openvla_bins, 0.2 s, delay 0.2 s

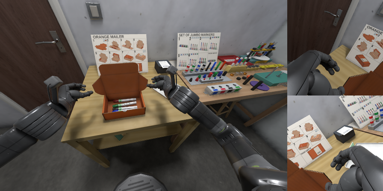R 43 -67 503, -74 -5 67, 57 -58 59, 35, tips 15 21 125, 23 72 125, 6 72 125, -10 41 63, -22 40 57. L -266 -25 446, 38 -17 91, 86 44 -28, 35, tips 15 -22 124, 24 -72 125, 6 -72 125, -10 -41 64, -21 -39 57. Base. Head -12 36. Camera 1268, 4 -70 -71

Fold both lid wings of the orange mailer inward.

132 122 135 142 164 109 95 128 128 128 128 128 128 128 128 128 128 128 128 129 128 129 120 123 133 126 92 148 95 128 128 128 128 128 128 128 128 128 128 128 128 128 128 129 128 128 128 128 128
